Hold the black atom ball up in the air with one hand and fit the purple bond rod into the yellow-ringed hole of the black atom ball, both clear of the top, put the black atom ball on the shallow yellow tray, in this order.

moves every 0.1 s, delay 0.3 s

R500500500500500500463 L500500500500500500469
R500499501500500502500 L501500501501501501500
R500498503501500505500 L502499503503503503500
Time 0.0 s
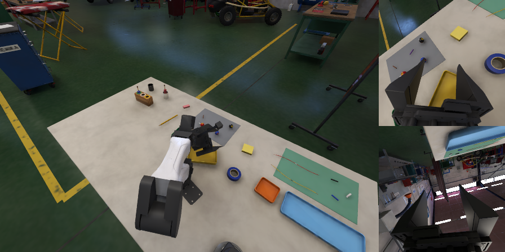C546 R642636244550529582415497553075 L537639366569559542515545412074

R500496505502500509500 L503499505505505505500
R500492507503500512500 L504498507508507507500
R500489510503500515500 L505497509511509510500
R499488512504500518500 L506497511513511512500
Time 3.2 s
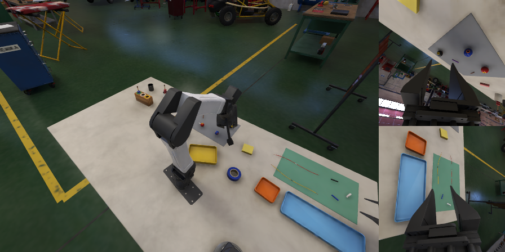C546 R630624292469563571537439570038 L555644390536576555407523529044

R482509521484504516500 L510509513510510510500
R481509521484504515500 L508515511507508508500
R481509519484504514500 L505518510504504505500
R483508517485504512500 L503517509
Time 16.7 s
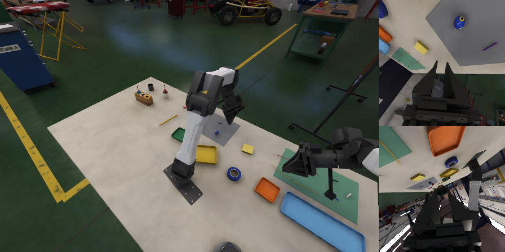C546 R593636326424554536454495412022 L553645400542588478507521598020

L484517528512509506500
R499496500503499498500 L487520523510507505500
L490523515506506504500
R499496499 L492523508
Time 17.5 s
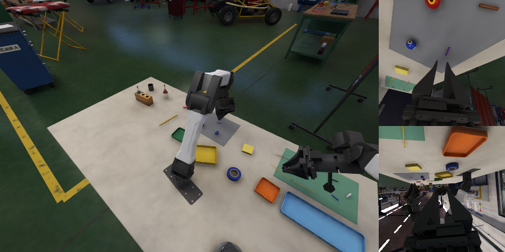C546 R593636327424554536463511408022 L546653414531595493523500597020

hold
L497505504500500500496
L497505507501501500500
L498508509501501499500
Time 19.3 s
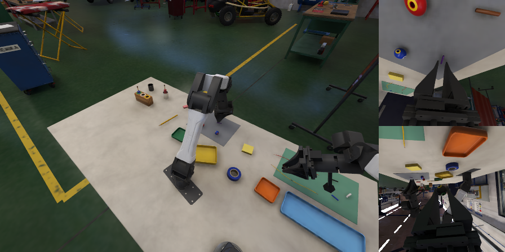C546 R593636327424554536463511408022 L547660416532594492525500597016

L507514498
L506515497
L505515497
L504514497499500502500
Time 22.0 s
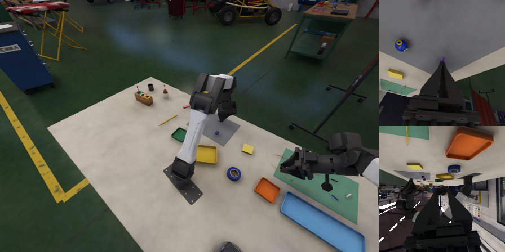C546 R591636328431558543466527410022 L552654412531594489521504598003

R493494507518499485500 L522477456486489496500
R493494508518499484500 L521480454485488497500
R493494508517499484500 L520481453484488497500
R493494507517499484500 L520480451484488497500
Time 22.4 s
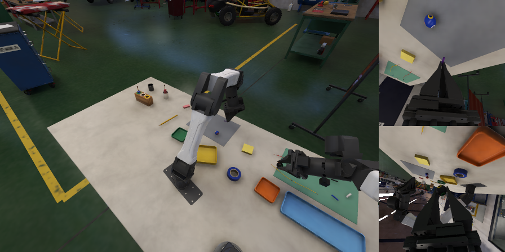C546 R589635331440559554473548417022 L559647400536591480510517598003

R493494507517499485500 L522479453484489497500
R493493507518499485500 L523479455485489497500
R493493508518499485500 L523479455485489497500
R493493507517499485500 L521479454485489497500
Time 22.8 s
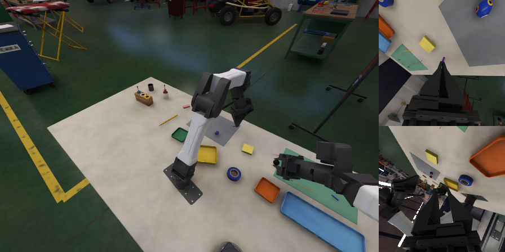C546 R586635334451558565485568428022 L567641384543585469496536593003

R494493506516500487500 L522478454485489496500
R494494504514500488500 L522478455485488496500
R495497503510499491500 L522479455485488496500
R496498502507499494500 L521481456485489496500
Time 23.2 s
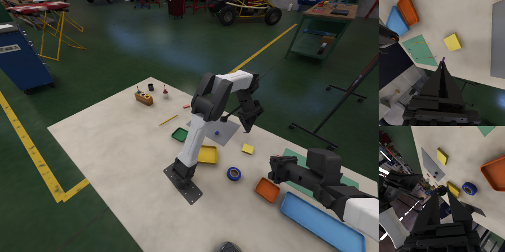C546 R584634337460552576499582443022 L575635368550577460484554583003

R498498502 L519482459486490496500
R499500501502500498500 L517484464488492497500
R499501500 L513487472491494497500
L508490480494496498500
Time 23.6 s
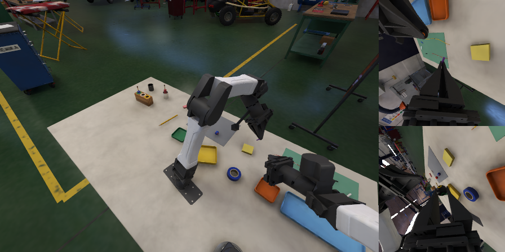C546 R583634338464548580505587451022 L583629353559567455474569568003

L504493488
hold
L501496495499500498500
L500496496
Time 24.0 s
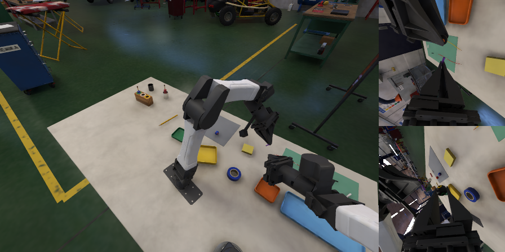C546 R583634338464548580506587451022 L587626346563562453471574560003

hold
hold
R499500501499502502500 L502498496501500498500
R498498503498504505500 L506501495502499497500
R498498503497505507500 L510504493502497496500
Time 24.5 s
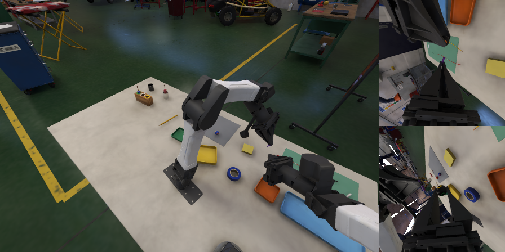C546 R583634338464548580506587451022 L587626346563562453471575560003

R498498504497505506500 L514507492503496495500
R499499503498503504500 L515508491503496495500
L514508490503497495500
L510507490502498496500
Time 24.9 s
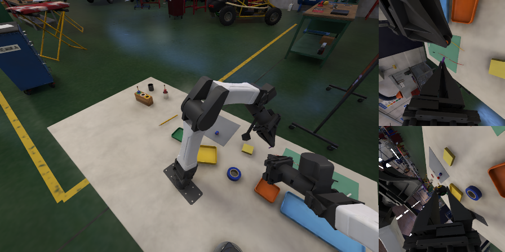C546 R583633338465548580496585448022 L591629344567560457472575560003

L506506490
L503504492501499498500
L501502494501499499500
L500500496
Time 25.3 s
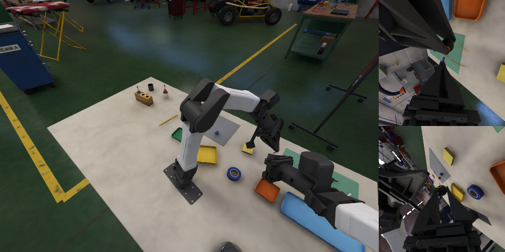C546 R583633338465548581496585448022 L594632341570558459473575561003

hold
hold
hold
hold
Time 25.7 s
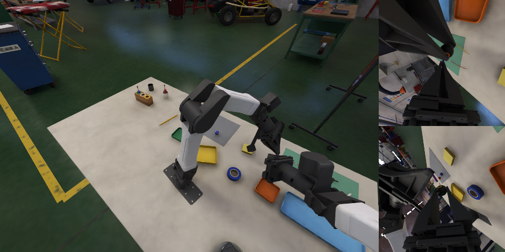C546 R583633338465548581496585448022 L595633340570558460473575561003

R501504500499498499500 L500499499500501500500
R503506498500496498500 L500500499499503501500
R502507497500494497500 L498500499498504502500
R503508497500495497500 L499500500498505503500
R503508497499496498500 L498500501498504503500
hold
L499500501499502501500
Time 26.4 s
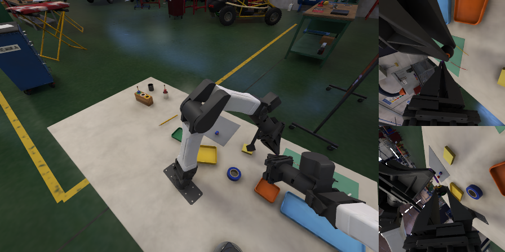C546 R583634338462548579501586449022 L594633339568559456474575561003

L500500501
hold
hold
L501500501499500500500
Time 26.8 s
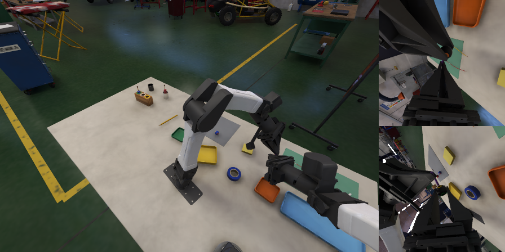C546 R584634338461548579502586449022 L593633339565560454474575561003

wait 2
R498503499499499501500 L498500499499500501500
R497500500500499502500 L496501498499500502500
R498499500 L496501498
hold
R499499500500500501500 L496501499499500502500
R501499501500501501500 L494501497498500503500
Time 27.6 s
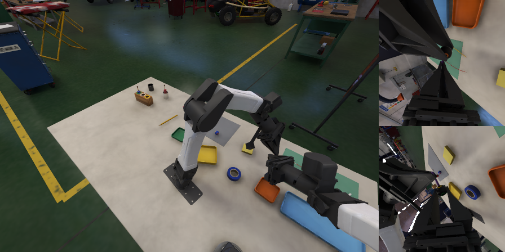C546 R583633338460547579502586449022 L593633339565561454473575561003

R511497503501504499500 L489502492496501505500
R519494505503507497500 L486504489494501507500
R520494506503508497500 L485504489494501508500
hold
hold
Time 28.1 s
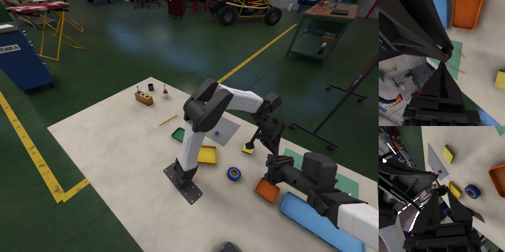C546 R583633338461547579501586449022 L592633338564561453472575560003

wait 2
R530491508504512496500 L480504484492502509500
R542488510505517494500 L474505477489503512500
R557484510507522492500 L466504470485504516500
R573479509509528489500 L457503463481504521500
R588474509510534486500 L448502456477505526500
R603469508512539484500 L439500449473505530500
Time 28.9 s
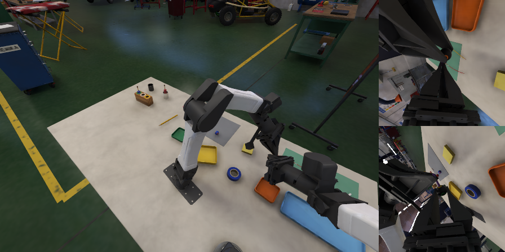C546 R584634338462547579500586449022 L591633337563561452471575559003

R617463507513545482500 L432499443470506534500
R633458506515551479500 L423498436466506539500
R648454505517556477500 L414497429461507544500
R661449505518561475500 L406496423458508548500
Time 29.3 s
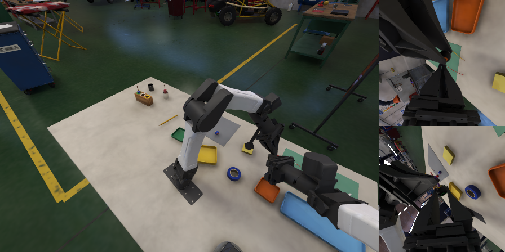C546 R587634338465548580500586449022 L590634336561562450470576557003

R663448504518562474500 L405495422457508549500
hold
hold
hold
hold
R500500500500500500500 L500500500500500500500
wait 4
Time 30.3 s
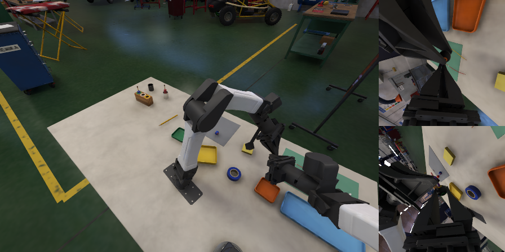C546 R588633338463546580498586449022 L594633338566559454475575561003

R524497504502510494500 L479504483491503510500
R545493507504517492500 L472504475488504514500
R561488507506523489500 L463504468484505518500
R577483506507529487500 L455503460479506523500
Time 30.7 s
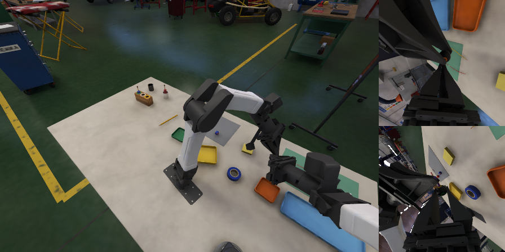C546 R587634338464548580499586449022 L591633336562561451472576559003

R593478506509535484500 L445502453475506528500
R609474505510542482500 L435502445470507533500
R625469505512548479500 L426501437466508538500
R638465505513553477500 L418500431462508543500
R640464505514554476500 L416500430461508544500
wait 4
R619469503512546480500 L427500440467507538500
R600475502510539483500 L438499449472506532500
R581480501508532485500 L449499458477505527500
R562486500506525488500 L460498467482504521500
R543492500503518491500 L471498477487503515500
R524499499501511494500 L482499488492502509500
R506505498499504497500 L493498497498501503500
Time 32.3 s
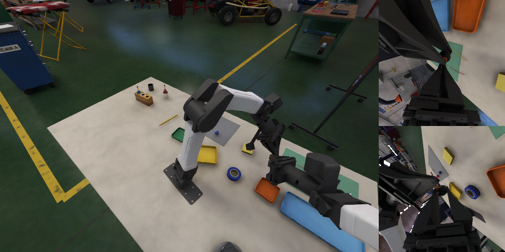C546 R586633337463547580499586449022 L592633336562561451471576559003

R490509497497498500500 L502497503502500498500
R488510497497497500500 L503498504502500498500
hold
R501508500498502498500 L498499498500501501500
R509507501498505497500 L493501494498502503500
R509507502499505497500 L492501495497501503500
R508506502 L493501496
hold
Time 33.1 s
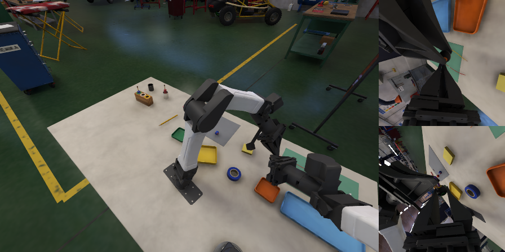C546 R584633337461547579500586449022 L592633336562561452472575559003

R507506501
R507506501499503498516
L494501495497501503500
L494501495
hold
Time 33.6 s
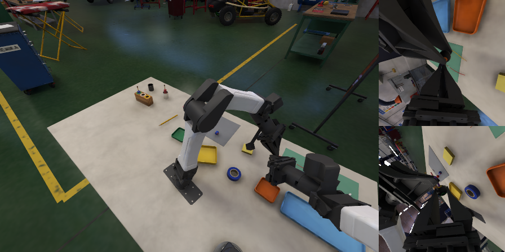C546 R585633337462547580500586449023 L592633336563561452472575559003

R506506500
R504504495498502498500
R503502490498500498500
R507498485499501498500
R511491482501502499500 L494500496498501502500
R519482482503504499500 L488500499501501502500
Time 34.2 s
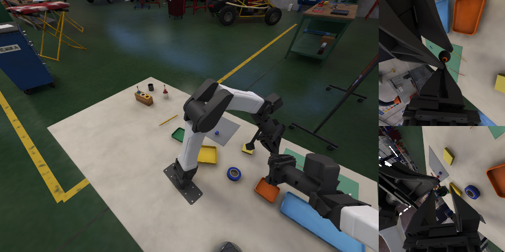C546 R585633336463548579500586448038 L591633336562562451471575559003

R526477483504506499500 L480501503505502501500
R528478485504506499500 L469502507510503500500
R527482486504506499500 L461503511513504500500
R521488489503505499500 L451504514517505500500
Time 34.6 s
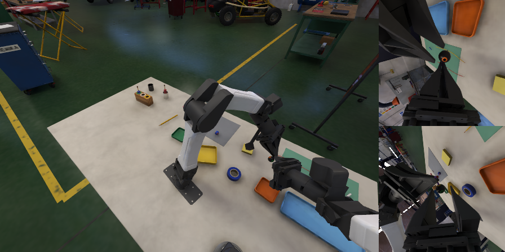C546 R589630331465547581500586450038 L589634336560563451470575560003

R514493491502503499500 L445506515519506500500
R508496494 L441509516520506501500
R505499496500501500500 L442510515520506501500
L442510515520507501500
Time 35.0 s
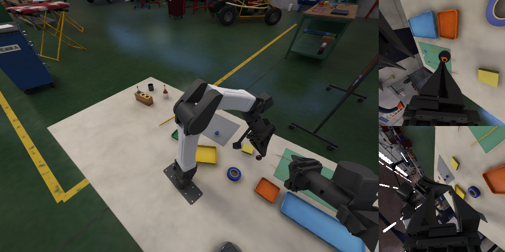C546 R598623328471542586497589455038 L575635340558571459475563573002

L441510515521507501500
L440510515521507501500
L440510515520506502500
L441511514519506502500
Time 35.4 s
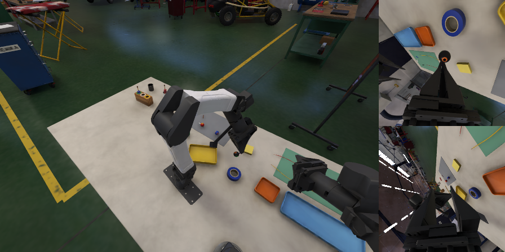C546 R599622327473542587497590456038 L554638346555579474482542589002

L444512513519506502500
L452513510516506500500
L463512507512505499500
L476512506508503499500
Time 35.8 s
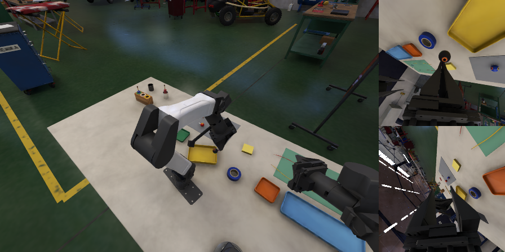C546 R599622327473542587497590456038 L531641353553585494490513599002

L488509504505502499500
L495506502503501499500
hold
hold
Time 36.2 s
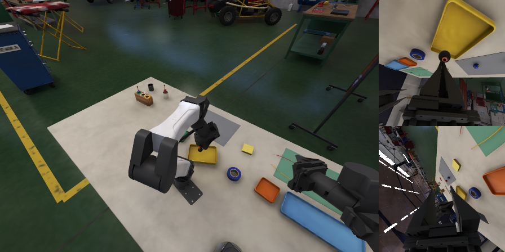C546 R599622327473542587497590456038 L521645356553585502495501600003

hold
hold
L502506501499500500500
L504511502498501500500
L505516504497501500500
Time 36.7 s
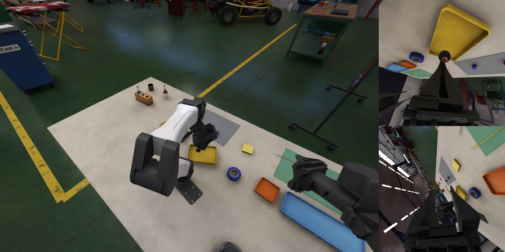C546 R599622327473542587497590456038 L520646356553585503496499600003

L507519505498501499500
L508522506498501498500
L508524506
L507522505
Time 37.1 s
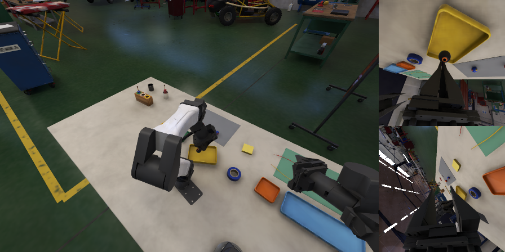C546 R599622327473542587497590456038 L521650358553585501496501600003

L505520503499501499500
L503516500
L502513498
L502509498
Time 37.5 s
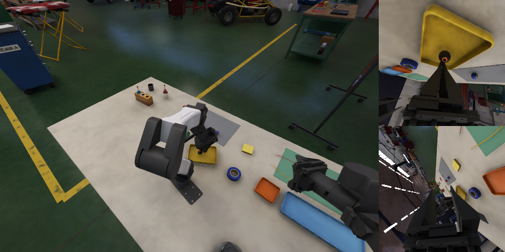C546 R599622327473542587497590456038 L523658360553585500497502600003

L502508498
L502509498
hold
hold
L502508498499501499518
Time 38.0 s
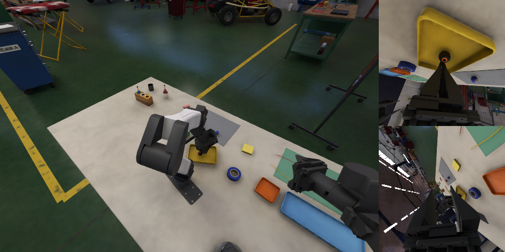C546 R599622327473542587497590456038 L523660360554584500496502600003

hold
hold
hold
L502499500501501499500
L502489502
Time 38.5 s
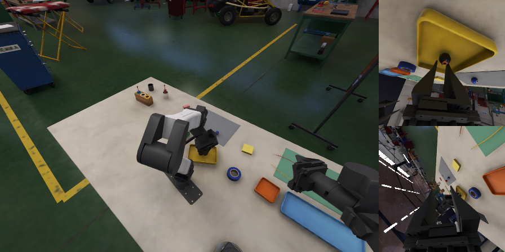C546 R599622327473542587497589456038 L523661360554584499496503600021

L502480503502501499500
L503472504504501498500
L503469503507501497500
L502468502509501496500
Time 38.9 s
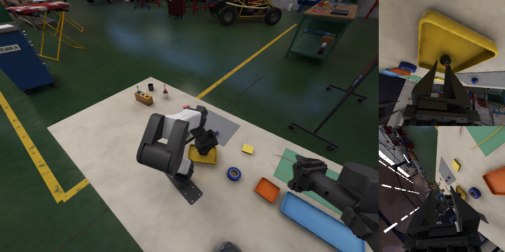C546 R599622327473542587497589456038 L523658360553585499497503600021

R500500497 L501471500512501496500
L501475498514501495500
L501478499515500494500
L501480501515500494500
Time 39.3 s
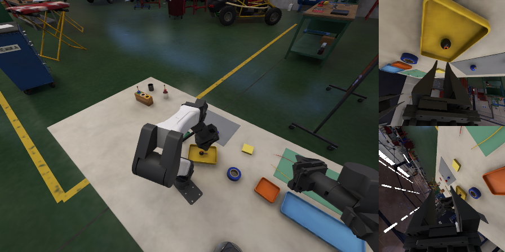C546 R599622327473542587497590456038 L523647361557581509497491600021

L501486500512500496500
L501490500509500497500
L500495501505500498500
L500498501503500499500
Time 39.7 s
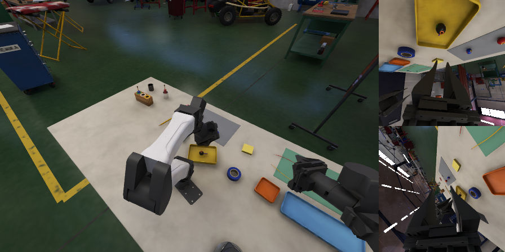C546 R599622327473542587497590456038 L524640361562575523496474596021

hold
L500502500
hold
hold
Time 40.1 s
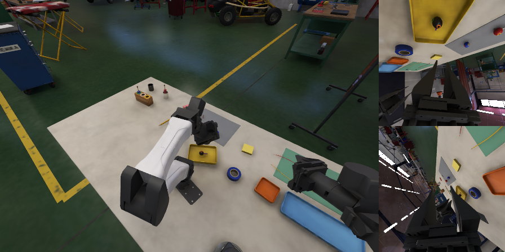C546 R599622327473542587497589456038 L524638361564573526496469595021

hold
hold
hold
hold
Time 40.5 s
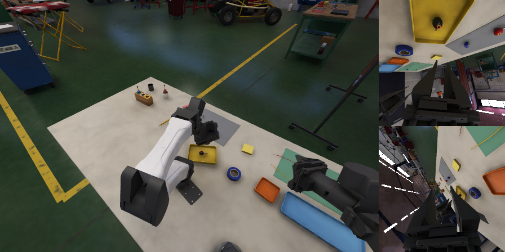C546 R599622327473542587497589456038 L524638361564573526496470595021

hold
hold
hold
hold
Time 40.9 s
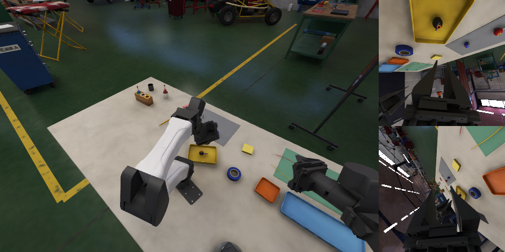C546 R599622327473542587497589456038 L524638361564573526496470595021

hold
hold
hold
hold
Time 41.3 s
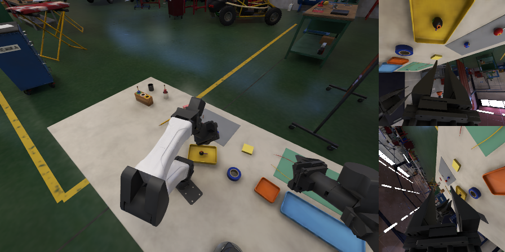C546 R599622327473542587497589456038 L524638361564573526496470595021

done
